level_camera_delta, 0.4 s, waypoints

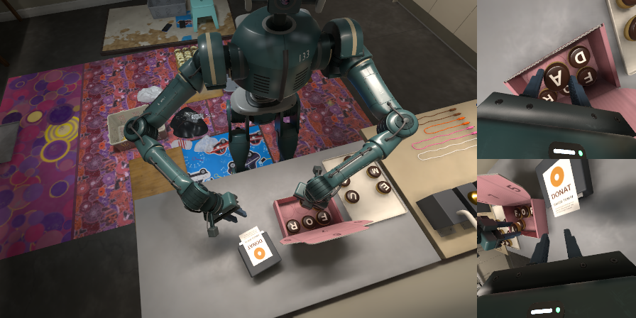R -16 785 204, 57 82 -7, -79 52 -33, 30. L 241 849 278, 8 99 14, 88 0 -48, 49. Base. Camera 946, -2 88 48, 100 2 0

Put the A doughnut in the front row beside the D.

L502517501500491500499 B500500500
